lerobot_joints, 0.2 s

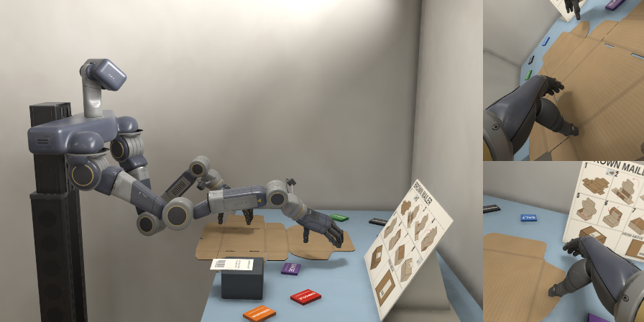R joints 1 69 -8 29 20 -50 18, 799 -126 913, 17 41 -90, 98 -20 9, 90, tips 15 -6 124, 21 99 125, 4 99 125, -12 100 122, -28 99 105. L joints -29 27 12 109 -16 -95 0, 502 97 899, 7 9 -99, -99 13 -6, 90, tips 15 6 124, 21 -99 125, 4 -99 126, -12 -100 122, -28 -100 105. Torso joints 530. Base. Camera 635 -1718 1486, -6 98 -20, 100 6 -1
{"right_j1.pos": 1.1, "right_j2.pos": 68.9, "right_j3.pos": -8.2, "right_j4.pos": 29.1, "right_j5.pos": 20.3, "right_j6.pos": -50.3, "right_j7.pos": 18.3, "right_grip.pos": 94, "right_thumb_x.pos": 14.9, "right_thumb_y.pos": -5.8, "right_thumb_z.pos": 124.4, "right_index_x.pos": 21.4, "right_index_y.pos": 99.2, "right_index_z.pos": 125.2, "right_middle_x.pos": 4.0, "right_middle_y.pos": 99.5, "right_middle_z.pos": 125.3, "right_ring_x.pos": -12.4, "right_ring_y.pos": 100.2, "right_ring_z.pos": 121.7, "right_little_x.pos": -28.2, "right_little_y.pos": 99.5, "right_little_z.pos": 105.0, "left_j1.pos": -29.0, "left_j2.pos": 26.8, "left_j3.pos": 11.8, "left_j4.pos": 109.3, "left_j5.pos": -15.8, "left_j6.pos": -95.2, "left_j7.pos": 0.2, "left_grip.pos": 94, "left_thumb_x.pos": 14.9, "left_thumb_y.pos": 5.8, "left_thumb_z.pos": 124.3, "left_index_x.pos": 21.2, "left_index_y.pos": -99.3, "left_index_z.pos": 125.4, "left_middle_x.pos": 4.1, "left_middle_y.pos": -99.2, "left_middle_z.pos": 125.6, "left_ring_x.pos": -12.4, "left_ring_y.pos": -99.8, "left_ring_z.pos": 121.6, "left_little_x.pos": -28.2, "left_little_y.pos": -100.0, "left_little_z.pos": 104.7, "t1.pos": 530.0, "forward.pos": 0.0, "left.pos": 0.0, "turn_left.pos": 0.0}

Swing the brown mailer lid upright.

{"right_j1.pos": 1.1, "right_j2.pos": 68.6, "right_j3.pos": -8.2, "right_j4.pos": 29.2, "right_j5.pos": 20.1, "right_j6.pos": -49.6, "right_j7.pos": 18.6, "right_grip.pos": 94, "right_thumb_x.pos": 15.1, "right_thumb_y.pos": -5.5, "right_thumb_z.pos": 124.0, "right_index_x.pos": 21.3, "right_index_y.pos": 99.2, "right_index_z.pos": 125.2, "right_middle_x.pos": 4.1, "right_middle_y.pos": 99.6, "right_middle_z.pos": 125.2, "right_ring_x.pos": -12.5, "right_ring_y.pos": 100.0, "right_ring_z.pos": 121.7, "right_little_x.pos": -28.1, "right_little_y.pos": 99.5, "right_little_z.pos": 105.3, "left_j1.pos": -34.7, "left_j2.pos": 23.5, "left_j3.pos": 9.1, "left_j4.pos": 111.9, "left_j5.pos": -16.9, "left_j6.pos": -93.2, "left_j7.pos": 7.3, "left_grip.pos": 93, "left_thumb_x.pos": 15.1, "left_thumb_y.pos": 5.6, "left_thumb_z.pos": 124.1, "left_index_x.pos": 21.2, "left_index_y.pos": -99.1, "left_index_z.pos": 125.5, "left_middle_x.pos": 4.1, "left_middle_y.pos": -98.9, "left_middle_z.pos": 125.5, "left_ring_x.pos": -12.5, "left_ring_y.pos": -100.2, "left_ring_z.pos": 121.6, "left_little_x.pos": -28.2, "left_little_y.pos": -100.0, "left_little_z.pos": 105.0, "t1.pos": 530.0, "forward.pos": 0.0, "left.pos": 0.0, "turn_left.pos": 0.0}
